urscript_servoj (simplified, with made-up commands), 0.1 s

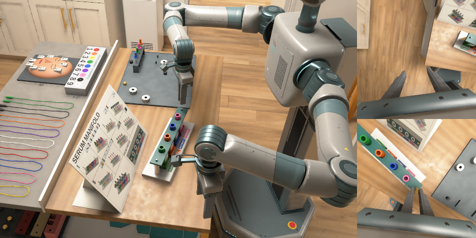R joints 86 28 -83 119 -92 96 -96, 499 -75 163, 0 0 -100, 11 -99 0, 17. L joints 104 70 -89 95 -84 103 -154, 554 520 277, 0 0 -100, 0 -100 0, 71. Torso joints 760. Base. Camera 754 1086 1181, -15 -71 -69, -98 19 2
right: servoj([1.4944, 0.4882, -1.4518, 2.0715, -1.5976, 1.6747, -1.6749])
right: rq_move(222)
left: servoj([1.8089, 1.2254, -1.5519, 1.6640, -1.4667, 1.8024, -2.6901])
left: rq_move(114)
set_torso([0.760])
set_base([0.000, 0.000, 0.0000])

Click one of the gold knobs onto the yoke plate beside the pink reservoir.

right: servoj([1.4559, 0.4917, -1.4775, 2.0716, -1.6481, 1.6519, -1.6810])
right: rq_move(254)
set_base([0.000, 0.000, 0.0001])
